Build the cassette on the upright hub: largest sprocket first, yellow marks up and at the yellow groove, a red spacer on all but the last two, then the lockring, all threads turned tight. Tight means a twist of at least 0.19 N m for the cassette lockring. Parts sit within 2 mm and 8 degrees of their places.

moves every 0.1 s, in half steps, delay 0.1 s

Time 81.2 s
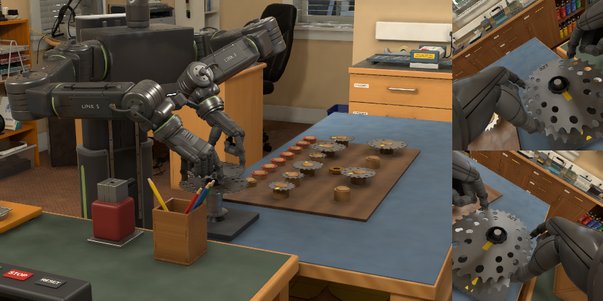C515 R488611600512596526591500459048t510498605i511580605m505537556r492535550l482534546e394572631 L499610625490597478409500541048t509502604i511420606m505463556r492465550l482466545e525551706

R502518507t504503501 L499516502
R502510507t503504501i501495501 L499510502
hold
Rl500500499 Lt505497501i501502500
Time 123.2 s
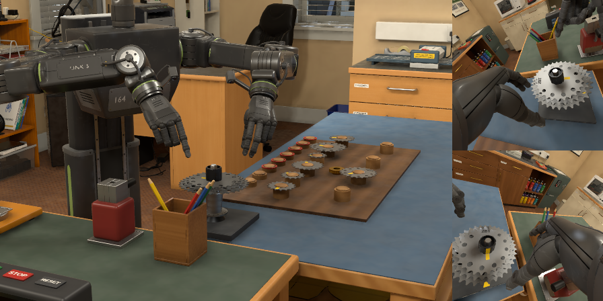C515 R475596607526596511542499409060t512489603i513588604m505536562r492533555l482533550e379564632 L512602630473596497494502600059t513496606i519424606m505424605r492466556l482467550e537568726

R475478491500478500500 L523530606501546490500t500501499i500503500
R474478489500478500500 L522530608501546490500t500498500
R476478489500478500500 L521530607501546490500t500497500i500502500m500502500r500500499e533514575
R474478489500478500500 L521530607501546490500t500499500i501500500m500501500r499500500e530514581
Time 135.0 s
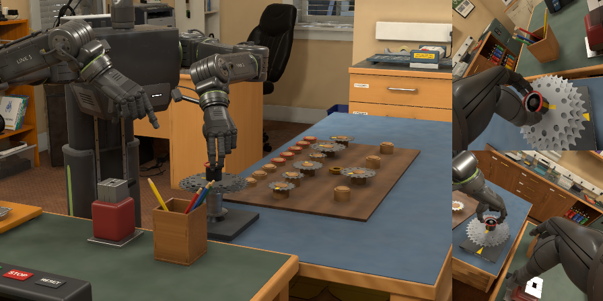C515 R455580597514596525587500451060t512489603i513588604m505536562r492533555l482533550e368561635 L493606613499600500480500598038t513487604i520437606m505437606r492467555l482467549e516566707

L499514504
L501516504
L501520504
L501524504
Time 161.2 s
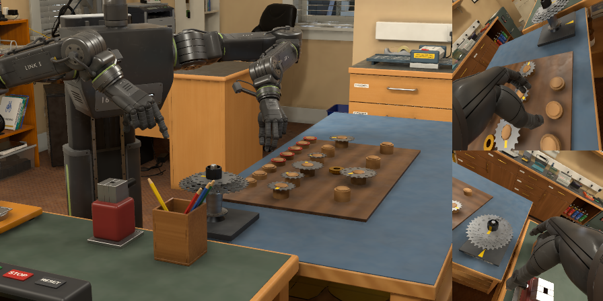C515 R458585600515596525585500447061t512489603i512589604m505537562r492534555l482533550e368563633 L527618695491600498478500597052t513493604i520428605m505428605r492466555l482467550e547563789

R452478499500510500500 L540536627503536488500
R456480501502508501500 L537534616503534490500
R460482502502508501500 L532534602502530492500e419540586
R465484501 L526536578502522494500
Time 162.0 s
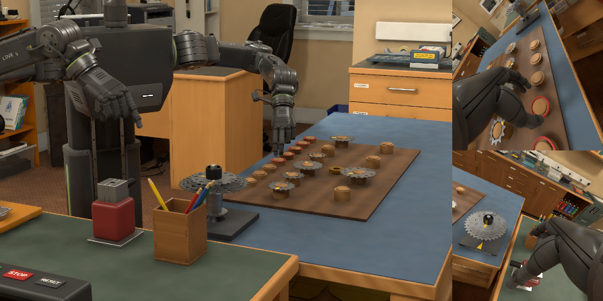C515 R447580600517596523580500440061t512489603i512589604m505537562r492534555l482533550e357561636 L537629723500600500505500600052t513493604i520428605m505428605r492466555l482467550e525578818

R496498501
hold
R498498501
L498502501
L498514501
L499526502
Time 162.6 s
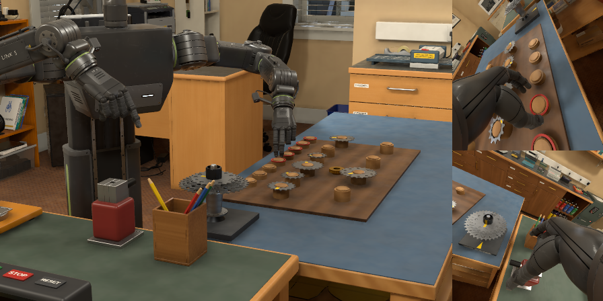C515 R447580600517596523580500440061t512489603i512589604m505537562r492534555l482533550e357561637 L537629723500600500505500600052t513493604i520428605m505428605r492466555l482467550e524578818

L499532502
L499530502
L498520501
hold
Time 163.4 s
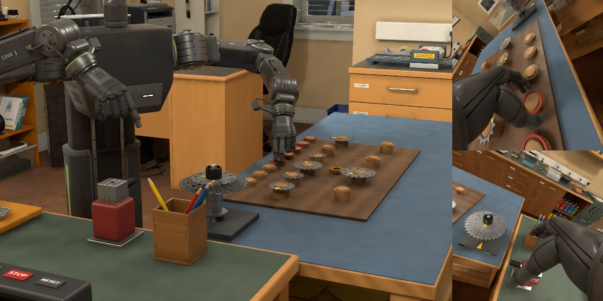C515 R447580600517596523580500440061t512489603i512589604m505537562r492534555l482533550e357561637 L537635723500600500505500600052t513493604i520428605m505428605r492466555l482467550e525577818

Lt500496500i500503500m500503500
Lt500493500i500505500m500505500
Li500505500
Lt500495500i500505500m500505500
Lt500496500i500505500m500505500
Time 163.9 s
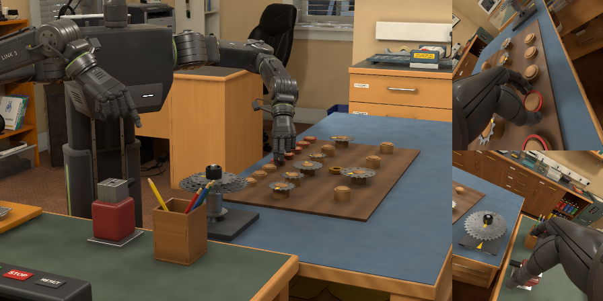C515 R447580600517596523580500440061t512489603i512589604m505537562r492534555l482533550e357561637 L537635723500600500505500600040t513486604i520433605m505433605r492466555l482467550e525577818

Lt500500501i500502500m500502500
Li500499500m500499500l501500499
Lt500499500i500499500r500500499
Li500501500m500500501
Lm500501500l500500499
hold
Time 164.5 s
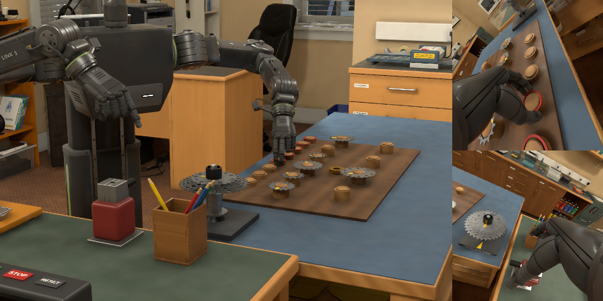C515 R447580600517596523580500440061t512489603i512589604m505537562r492534555l482533550e357561637 L537635723500600500505500600039t513486605i520434605m505434605r492466555l483467549e525577818

Lt500498500
hold
hold
L498496501
L498490501
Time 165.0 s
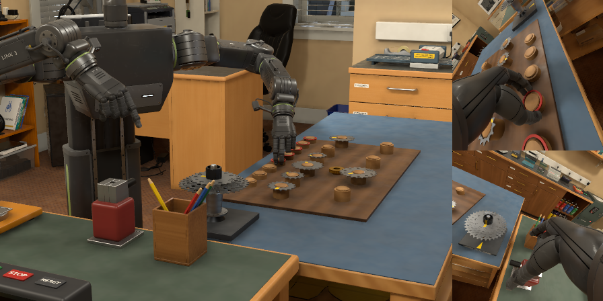C515 R447580600517596523580500440061t512489603i512589604m505537562r492534555l482533550e357561637 L537635723500600500505500600038t513486605i520435605m505435605r492466554l482467549e525577818

L498478499
L497468495
L488460474e519500482
L479458449500498500500
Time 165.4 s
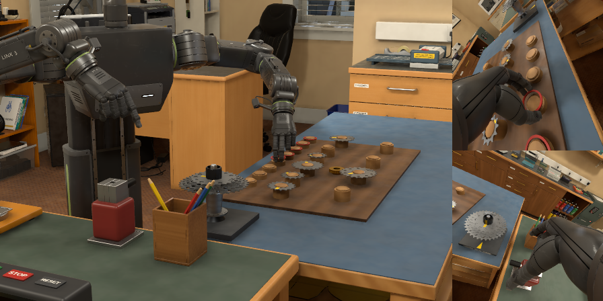C515 R447580600517596523580500440061t512489603i512589604m505537562r492534555l482533550e357561637 L537632723500600500505500600038t513486605i520435605m505435605r492466554l482467549e525577818

L468456421
L459454400500496500500
L454454388500496500500
L451452383
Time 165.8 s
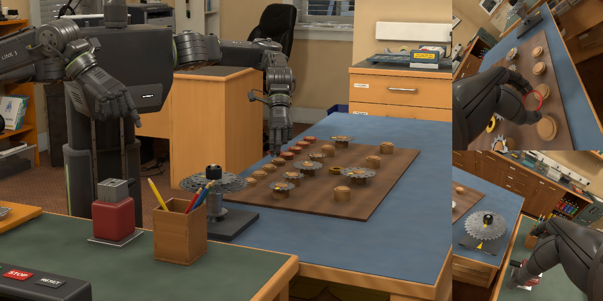C515 R447580600517596523580500440061t512489603i512589604m505537562r492534555l482533550e357561636 L533626712500600500504500600038t513486605i520435605m505435605r492466554l482467549e534574809

L450452381498496499500
L448452380498496499500
L448452378498494501500e546428345
L448452378e531426347
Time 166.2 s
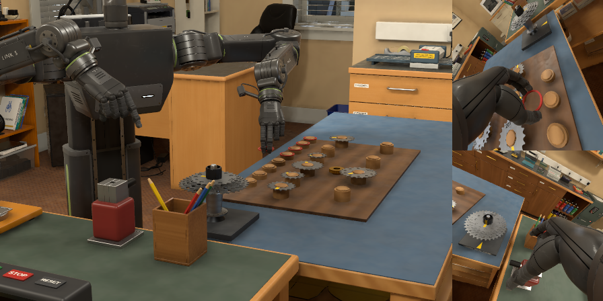C515 R447580600517596523580500440061t512489603i512589604m505537562r492534555l482533550e357561637 L524617691500600501502499600038t513486605i520435605m505435605r492466554l482467549e549561782

L448450378498496501500
L448450378498496499500
L448450378498496499500
L450450379498496499500
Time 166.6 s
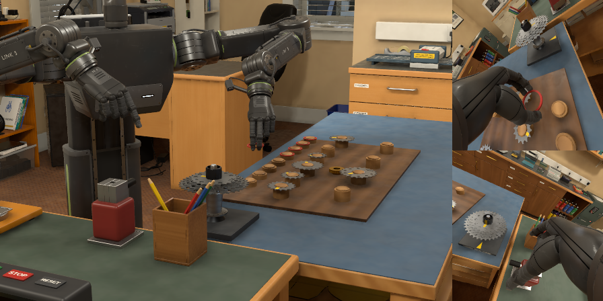C515 R447580600517596523580500440061t512489603i512589604m505537562r492534555l482533550e357561637 L518611674500600501500499600038t513486605i520435605m505435605r492466554l482467549e551553764

L450452379498496499500e468454365
L450454379498496499500e461460371
L449458376498496499500e452466373
L449462376498496501500e444474377
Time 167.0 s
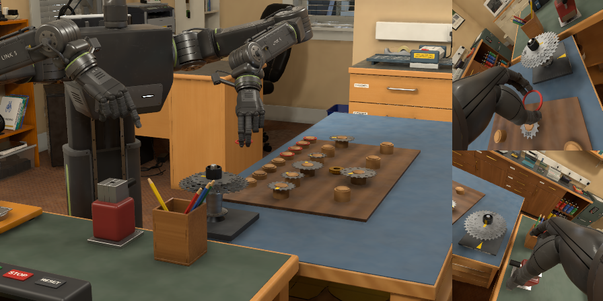C515 R447580600517596523580500440061t512489603i512589604m505537562r492534555l482533550e357561637 L510604655500600501497499600038t513486605i520435605m505435605r492466554l482467549e547545742

L449472374496496501500
L449478374496496499500
L449486374496494499500
L452494381
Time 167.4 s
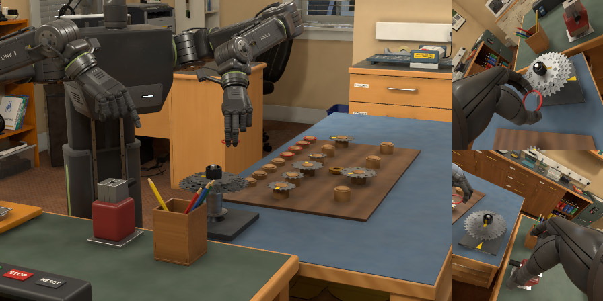C515 R447580600517596523580500440061t512489603i512589604m505537562r492534555l482533550e357561637 L502599634500600501495499600038t513486605i520435605m505435605r492466554l482467549e537542723

L458508395
L467522416498496499500
L479534447e456524449
L491540473
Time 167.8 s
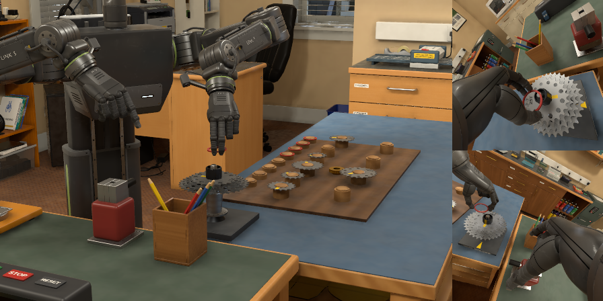C515 R447580600517596523580500440061t512489603i512589604m505537562r492534555l482533550e357561637 L494599617500600501493499600038t513486605i520435605m505435605r492466554l482467549e526545708

L498530491
hold
L504506501
hold
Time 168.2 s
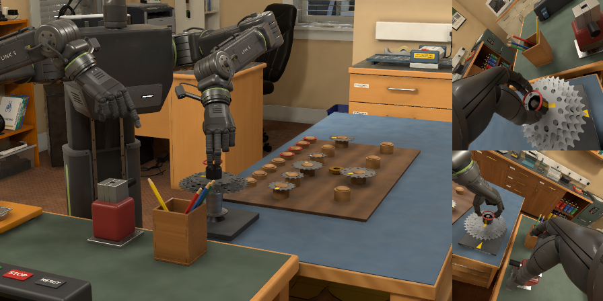C515 R447580600517596523580500440061t512489603i512589604m505537562r492534555l482533550e357561637 L493605613500600500492500600038t513486605i520435605m505435605r492466554l482467549e523547704

L501500502
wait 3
L503498505
hold
hold
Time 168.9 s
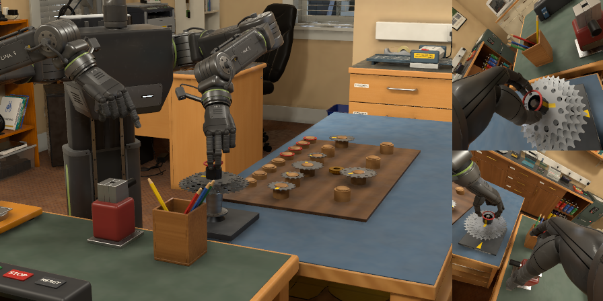C515 R447580600517596524580500440061t512489603i512589604m505537562r492534555l482533550e357561637 L493605613500600500492500600038t513486605i520435605m505435605r492466554l482467549e523547704

hold
L501500504499500502500
L500504506
hold
L501502504
hold
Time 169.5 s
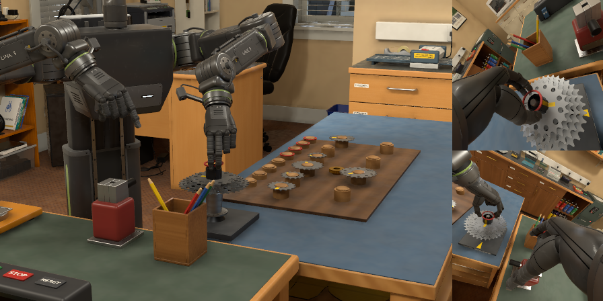C515 R447580600517596524580500440061t512489603i512589604m505537562r492534555l482533550e357561637 L493605613500600500492500600038t513486605i520435605m505435605r492466554l482467549e524547704

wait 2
L501500504499500502500
hold
L501504504
L499506504
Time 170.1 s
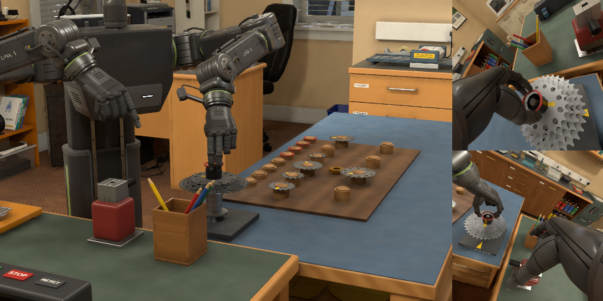C515 R447580600517596524580500440061t512489603i512589604m505537562r492534555l482533550e357561637 L493606613499600500492500600038t513486605i520435605m505435605r492466554l482467549e524548705

L499508504
L499510502
L501512502
L501514502
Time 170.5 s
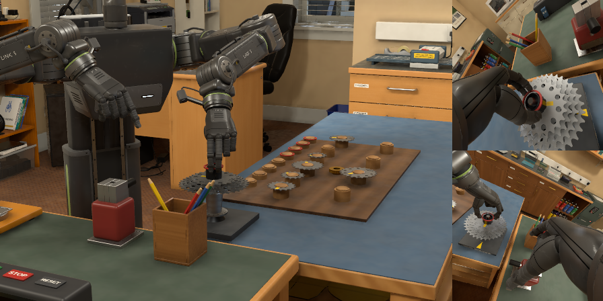C515 R447580600517596524580500440061t512489603i512589604m505537562r492534555l482533550e357561637 L493607613499600500492500600038t513486605i520435605m505435605r492466554l482467549e524548704

L501516504
L501518504
L501518504
L501514502
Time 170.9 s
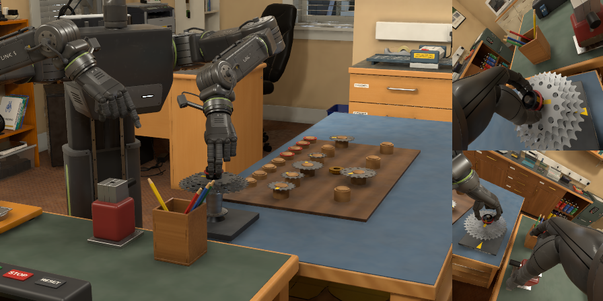C515 R447580600517596524580500440061t512489603i512589604m505537562r492534555l482533550e357561637 L493610613499600500492500600038t513486605i520435605m505435605r492466554l482467549e524550704

L499510502
hold
hold
hold
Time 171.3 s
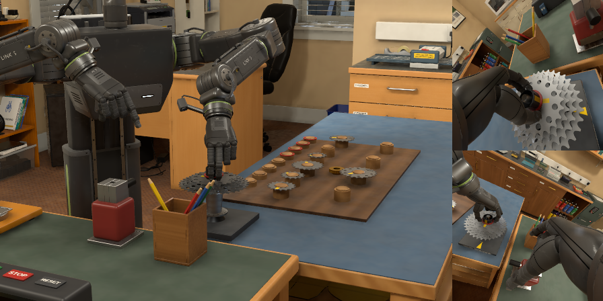C515 R447580600517596523580500440061t512489603i512589604m505537562r492534555l482533550e357561637 L493612613499600500492500600038t513486605i520435605m505435605r492466554l482467549e524551704

L501500504t500499500
L501496504t501500500i500500501
L501488504t500501500i500499500m500499500
L501476502t500502500i500498500m500498500
L501458502t500503500i500497499m500497500
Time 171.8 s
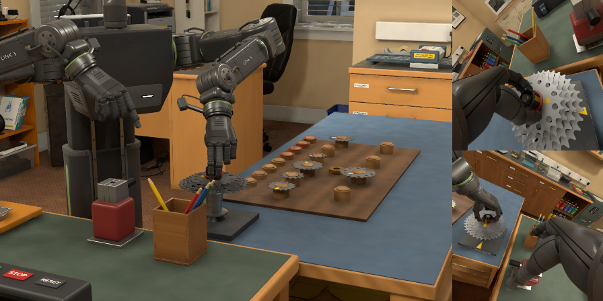C515 R447580600517596524580500440061t512489603i512589604m505537562r492534555l482533550e357561637 L493611613499600500492500600039t513486605i520434606m505435605r492466554l482467549e524551704

L501444504t500504500i500496500m500496500
L499436504t500506500i500495500m500495500r500500501l500500501e495470505
L499436504e493468504
L499454504t500503500
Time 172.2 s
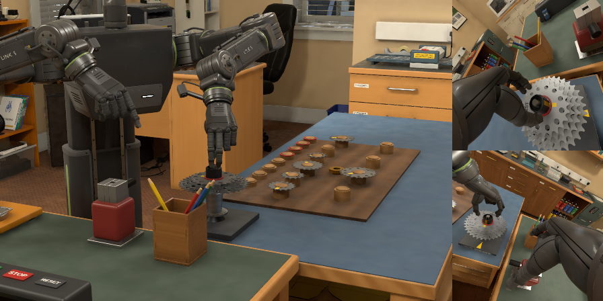C515 R447580600517596524580500440061t512489603i512589604m505537562r492534555l482533550e357561637 L493601613499600500492500600050t513492605i520429605m505429605r492466555l482467550e524546705

hold
L501488502
hold
hold
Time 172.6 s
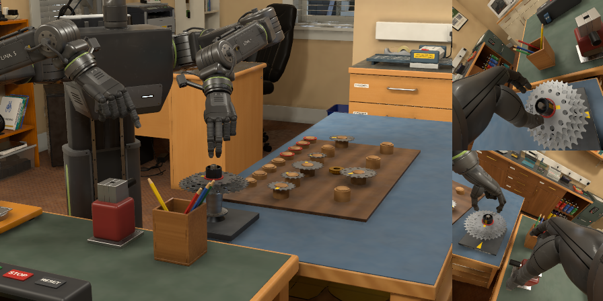C515 R447580600517596524580500440061t512489603i512589604m505537562r492534555l482533550e357561637 L493598613499600500492500600052t513493605i520428605m505428605r492466555l482467550e524544705

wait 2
Lt500502500i499497500m500504499
Lt500507501i497492501m499518492
Lt500513500i495487500m499529477
Lt500515498i495486498m500529464
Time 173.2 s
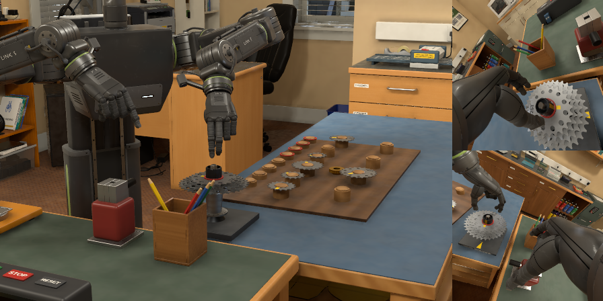C515 R447580600517596524580500440061t512489603i512589604m505537562r492534555l482533550e357561637 L493598613499600500492500600054t513497605i518422606m505440601r492466555l482467550e524544706

Li495491498m501518470
hold
Lm500502494
Lt500501500m500500495
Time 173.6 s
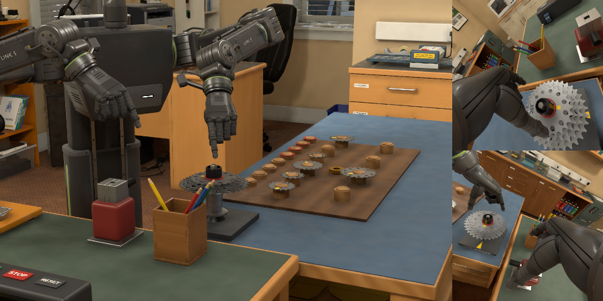C515 R447580600517596524580500440061t512489603i512589604m505537562r492534555l482533550e357561637 L493598613499600500492500600060t513510603i513411604m505464567r492466555l482467550e524544706

hold
hold
B501502506
B503506518
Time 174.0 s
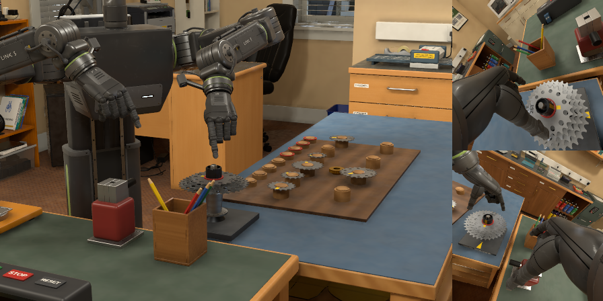C515 R448580600517596524580500440061t512489603i512589604m505537562r492534555l482533550e358561636 L494598614499600500491500600061t512511603i513411604m505464563r492466555l482467550e524544706

R503498503500500500500 B505511532
B506515544
B507519554
B509522563
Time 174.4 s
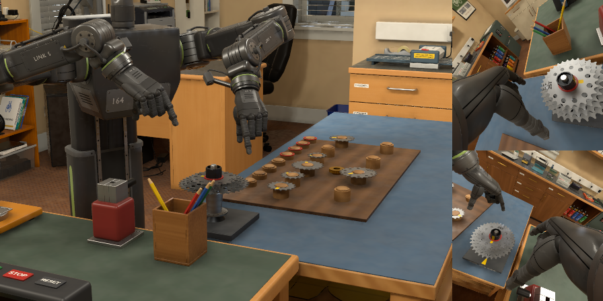C515 R469580604515596526586500449061t512489603i512589604m505537562r492534555l482533550e372561632 L514598623499600500481500598061t512511603i513411604m505464563r492466555l482467550e532544716

B510524570
B510525574
B509525574
R498498506 B509525572
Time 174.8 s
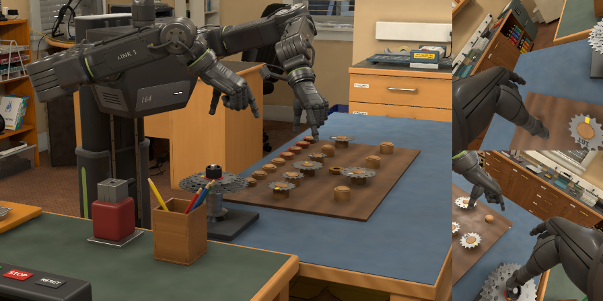C515 R510580620509596528595500468061t512489603i512589604m505537562r492534555l482533550e408561627 L550598648499600500461500592061t512511603i513411604m505464563r492466555l482467550e548544741

L495496505500500500500 B509524568
B508521561
L498498501 B507518552
B506514541
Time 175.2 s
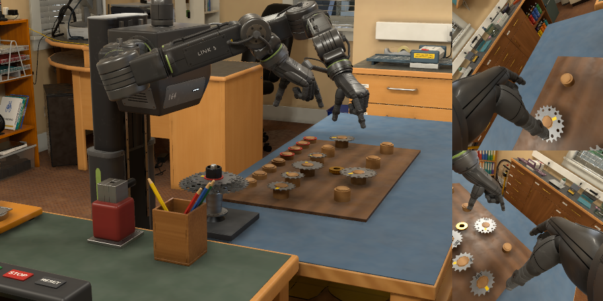C515 R547580645503596529599501489061t512489603i512589604m505537562r492534555l482533550e451561630 L580598681499600499442500581061t512511603i513411604m505464563r492466555l482467550e558544775

B504509528
B502504514
hold
hold
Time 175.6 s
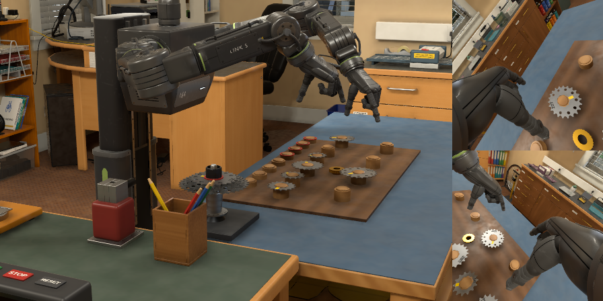C515 R555580653501596529600501495061t512489603i512589604m505537562r492534555l482533550e460561632 L587598690498600499437500578061t512511603i513411604m505464563r492466555l482467550e560544783

hold
hold
hold
hold
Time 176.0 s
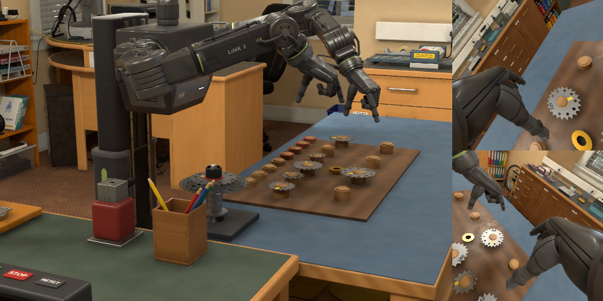C515 R555580652501596529600500495061t512489603i512589604m505537562r492534555l482533550e460561632 L586598689499600499438500578061t512511603i513411604m505464563r492466555l482467550e560544782

hold
hold
hold
hold
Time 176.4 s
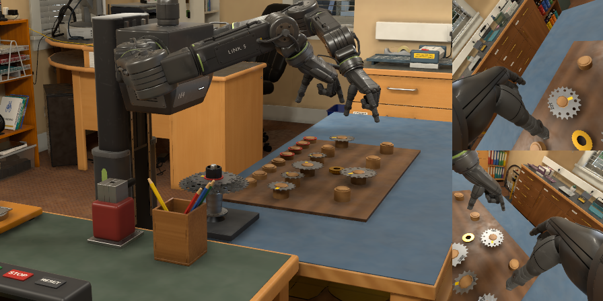C515 R555580652501596529600500495061t512489603i512589604m505537562r492534555l482533550e460561632 L586598689499600499438500578061t512511603i513411604m505464563r492466555l482467550e560544782

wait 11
R513520514t500505501i500493501 L501516502495492505500t500493502i500507502
R527544524502502501500 L501532502491486510500t500490503i500510503m500500499
R544570535t500505501 L503546503488480513500t500494501i500506501m500500499
R555586542502504499500t500505501i500496501 L505552504486478513500t500497501i500503501
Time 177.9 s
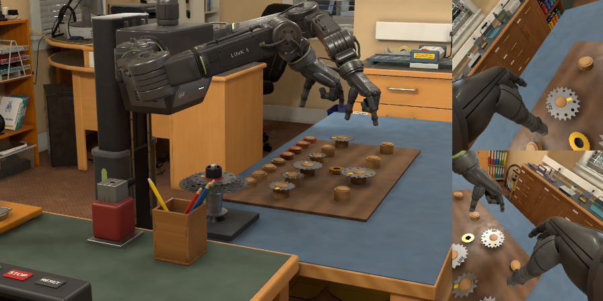C515 R558585654501595530600501494052t513494604i512582605m505537562r492534555l482533550e463563633 L586602689495600496433500574050t513503605i513419606m505464562r492466555l482467550e560547783

R560596547502504499500t500503500i500500501 L505554504486478515500t500493501i500507501m500500499r500500499l500500499
R561598550502504499500 L503554503484476514500t500487502i500513502m500500497r500500497l500500498
R561600552502504499500i500501500 L501554502484476512500t500487501i500514501l501500498
R562602552502506499500e559540528 L501554502484476512500m500500497l501500498e506532502
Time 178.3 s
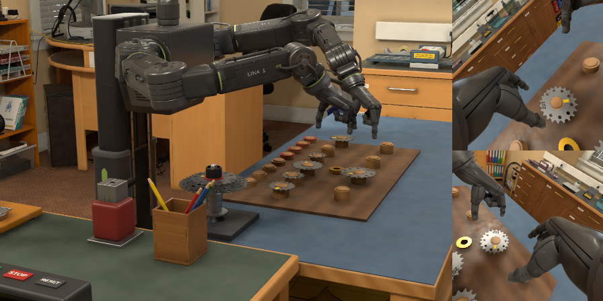C515 R568601661502595532600501492049t513497604i512582606m505537562r492534555l482533550e471570636 L587611689488598487424500565033t512493607i513430608m505463559r492466553l482467548e562552784

R561602552503506497500e559540533 L503556503484478512500m500500497r500500498l501499498e504532501
R560598547 L503558503482478512500t500513498i500487498m500500504r500500503l500500502
R552590543503504497500 L501556502483478510500t500507499i500492499m500500503r500500502l500500502
R544580537 L501554502485480508500t500512498i500487498m500500504r500500503l500501503
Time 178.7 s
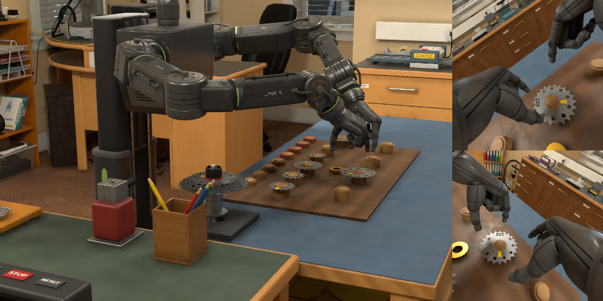C515 R577615668503594533600500490049t513497604i512582606m505537562r492534555l482533550e477574639 L588619688485596478417500557036t513494606i513428607m505464560r492466553l483467548e562556784

R532568527 L499546502488486505500
R520556518 L499538502493490504500
R509538511500502500500 L498524501m500500501
hold
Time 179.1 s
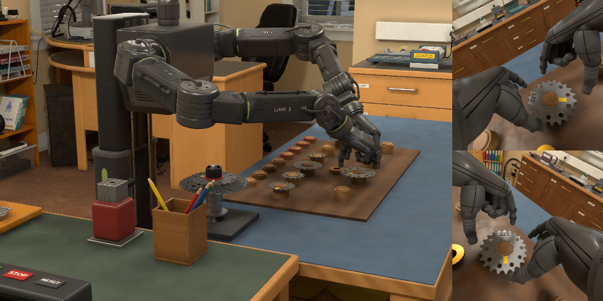C515 R582625672504594534599500489049t513497604i512582606m505537562r492534555l482533550e483580644 L588626688483594471413500550048t513502605i513419605m505464562r492466555l482467550e563561785

hold
hold
L499500504
hold
hold
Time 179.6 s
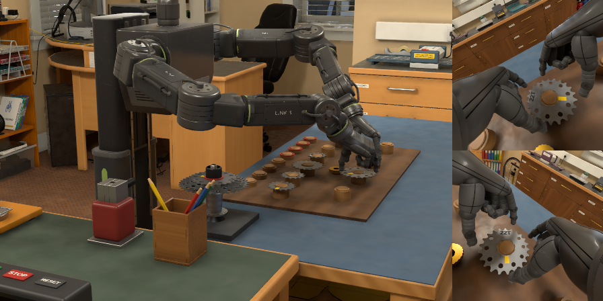C515 R583627672504594534599500488049t513497604i512582606m505537562r492534555l482533550e484581645 L588627688483594470413500549049t513503605i513419605m505464563r492466555l482467550e563563785

hold
hold
R499496504 L498498501
hold
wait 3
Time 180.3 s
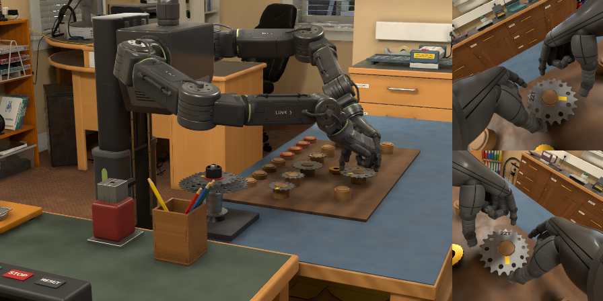C515 R583627672504594534599500488049t513497604i512582606m505537562r492534555l482533550e484581645 L588627688483594470413500549049t513503605i513419605m505464563r492466555l482467550e563563785

R498512501 L498512501
R498526499 L498526501
R498532499 L498534501
R498530499 L498530501
R498520501 L498520501
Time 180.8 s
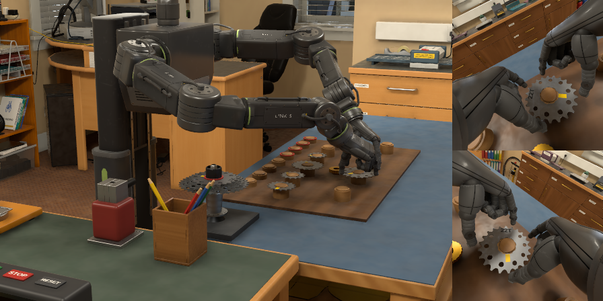C515 R583630672504594534599500488049t513497604i512582606m505537562r492534555l482533550e484583645 L588630688483594470413500549049t513503605i513419605m505464563r492466555l482467550e563565784

L498510501
hold
R498500501
hold
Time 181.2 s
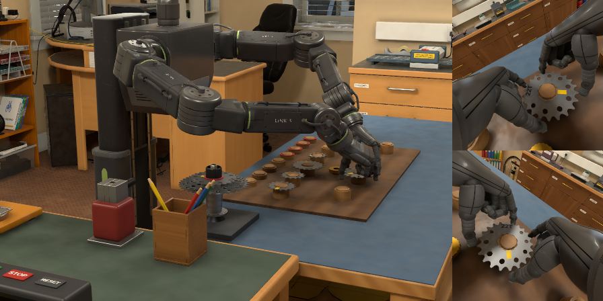C515 R583633672504594534599500488049t513497604i512582606m505537562r492534555l482533550e484584646 L588633688483594470413500549049t513503605i513419605m505464563r492466555l482467550e563566784

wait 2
R498498506501500498500 L496498499
R500498508 L495498495e497494489
R501498511 L496498493
R501496511 L496496493
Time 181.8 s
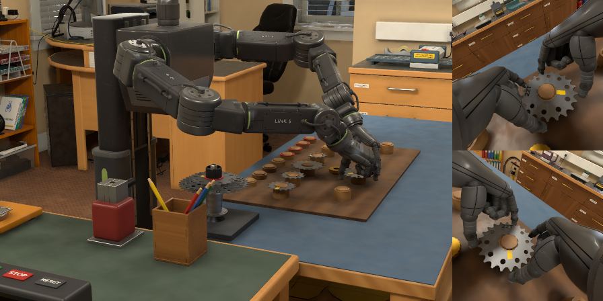C515 R583633673504594534599500488049t513497604i512582606m505537562r492534555l482533550e484584646 L588633687483594470413500549049t513503605i513419605m505464563r492466555l482467550e563566783

R499486510 L497486497
R498472506e502484499 L495472496500502500500
R488452497500506500500i501499500e493472488 L490454491500508500500
R478438488500514500500 L484438483500514500500t501498500
